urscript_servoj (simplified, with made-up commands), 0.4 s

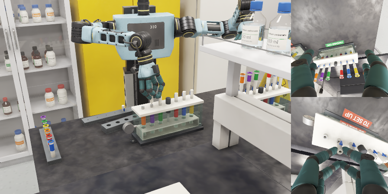R joints 100 24 -99 77 99 -72 -75, 581 -57 193, 18 19 -96, -60 80 4, 6, tips 18 -10 129, 19 12 130, -19 6 128, -19 -4 127. L joints 128 107 -95 121 93 -108 -75, 340 462 292, 26 0 -97, 0 100 0, 112, tips 19 66 131, 19 -66 131, -19 -66 131, -19 66 131. Torso joints 688. Base. Camera 1608 -273 615, -91 16 -38, 18 98 -3
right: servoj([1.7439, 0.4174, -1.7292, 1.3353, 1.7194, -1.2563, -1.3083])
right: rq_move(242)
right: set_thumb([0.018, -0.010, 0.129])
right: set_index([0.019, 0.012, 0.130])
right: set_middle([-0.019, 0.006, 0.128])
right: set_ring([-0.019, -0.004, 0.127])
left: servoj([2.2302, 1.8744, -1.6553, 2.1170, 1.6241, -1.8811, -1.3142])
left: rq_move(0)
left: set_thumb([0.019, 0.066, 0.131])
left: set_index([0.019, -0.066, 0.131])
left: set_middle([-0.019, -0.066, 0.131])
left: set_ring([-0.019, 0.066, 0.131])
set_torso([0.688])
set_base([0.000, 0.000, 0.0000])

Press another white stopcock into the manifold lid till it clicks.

right: servoj([1.7149, 0.4146, -1.7648, 1.3340, 1.7065, -1.2008, -1.3142])
right: rq_move(255)
right: set_thumb([0.018, 0.013, 0.116])
right: set_index([0.018, -0.028, 0.100])
right: set_middle([-0.019, -0.025, 0.104])
right: set_ring([-0.019, 0.027, 0.104])
left: servoj([2.2292, 1.8668, -1.6573, 2.1105, 1.6241, -1.8795, -1.3132])
set_torso([0.687])
set_base([0.000, 0.000, 0.0001])
